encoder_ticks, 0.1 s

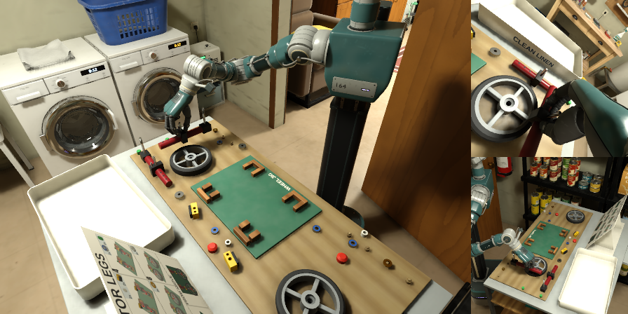R joints -26 56 45 120 51 -82 26, 390 -487 106, 1 0 -100, 91 -42 1, 14, tips 15 33 124, 24 62 125, 6 62 125, -10 41 57, -22 41 52. Torso joints 684. Base. Camera 1060 118 703, -67 -39 -64, -47 88 -5
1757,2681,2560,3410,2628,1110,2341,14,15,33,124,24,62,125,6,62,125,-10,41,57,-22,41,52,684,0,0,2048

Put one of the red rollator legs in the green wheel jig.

1804,2734,2474,3474,2608,1079,2467,0,18,58,114,22,48,120,5,49,120,-11,42,57,-21,41,52,684,0,0,2048
